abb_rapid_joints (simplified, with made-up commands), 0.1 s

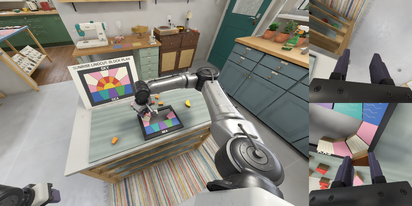R joints 85 70 -90 117 86 -87 59, 442 -361 833, 1 0 -100, 20 98 0, 32. L joints 82 34 -86 102 83 -91 47, 520 132 821, 0 0 -100, 35 94 1, 42. Torso joints 259. Base. Head -60 47. Camera 199 -69 1327, 34 -59 -74, -87 -50 0
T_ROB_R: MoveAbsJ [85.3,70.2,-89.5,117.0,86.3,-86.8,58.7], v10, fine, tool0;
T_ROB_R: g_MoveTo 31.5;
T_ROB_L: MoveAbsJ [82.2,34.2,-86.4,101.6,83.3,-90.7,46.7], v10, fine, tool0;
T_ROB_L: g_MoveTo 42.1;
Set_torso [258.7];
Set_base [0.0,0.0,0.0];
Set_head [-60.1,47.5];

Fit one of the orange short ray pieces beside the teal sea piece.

T_ROB_R: MoveAbsJ [84.0,74.1,-89.2,123.7,86.0,-86.7,71.1], v300, fine, tool0;
T_ROB_R: g_MoveTo 25.6;
T_ROB_L: MoveAbsJ [82.3,34.1,-86.4,101.5,83.3,-90.7,46.6], v10, fine, tool0;
Set_base [-0.2,-0.2,0.0];
Set_head [-60.0,47.5];
